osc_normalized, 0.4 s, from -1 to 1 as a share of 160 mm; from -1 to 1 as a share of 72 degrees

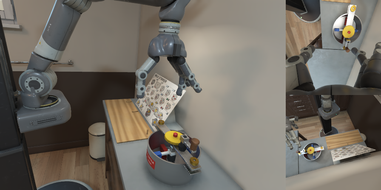R 367 -452 365, 1 0 -100, 96 -28 1, 119, tips 0 -72 176, 30 125 157, 0 70 178, -30 122 159. Camera 24 -788 525, 58 73 -36, 80 -59 9

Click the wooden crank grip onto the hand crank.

[-0.002, 0.008, 0.006, -0.003, 0.001, 0.000, -0.57, 0.000, 0.000, 0.000, 0.000, 0.000, 0.000, 0.000, 0.000, 0.000, 0.000, 0.000, 0.000]
